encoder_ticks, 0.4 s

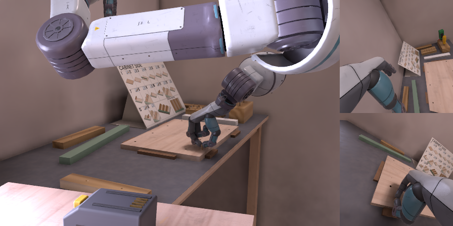R joints 98 28 -106 132 28 -86 98, 488 68 876, 1 0 -100, 97 24 1, 0, tips 23 45 133, 28 66 134, 9 55 80. L joints 96 47 -33 99 75 -99 11, 732 278 1313, 0 0 -100, -87 49 0, 119, tips 21 14 152, 30 -130 154, 6 -130 154. Torso joints 484. Base. Camera -450 855 1259, 80 -56 -21, -57 -82 0
3160,2367,845,3550,2361,1067,3158,0,23,45,133,28,66,134,9,55,80,3141,2581,1669,3180,2899,919,2171,119,21,14,152,30,-130,154,6,-130,154,484,0,0,2048

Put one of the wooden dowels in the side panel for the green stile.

3165,2363,837,3548,2363,1067,3163,0,24,47,132,28,63,133,9,56,80,3143,2581,1669,3178,2899,919,2170,119,21,13,152,30,-130,154,6,-130,154,484,0,0,2048
